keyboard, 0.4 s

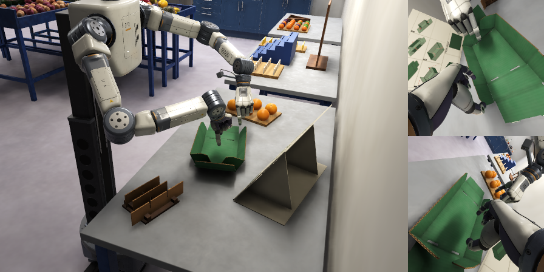R 88 670 1154, 19 98 -2, 15 -1 99, 45, tips 13 6 122, 15 89 122, 6 44 74, -10 40 66, -22 39 60. L 185 670 1337, 8 99 12, 4 -13 99, 45, tips 14 -6 122, 15 -87 123, 6 -44 75, -10 -40 66, -21 -39 60. Base. Camera 1624, 2 50 87, 100 -4 0

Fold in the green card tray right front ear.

R> f67 w4 thumb 1 0 0 L> d40 f32 w43 i4 q3 j3 thumb -1 0 0
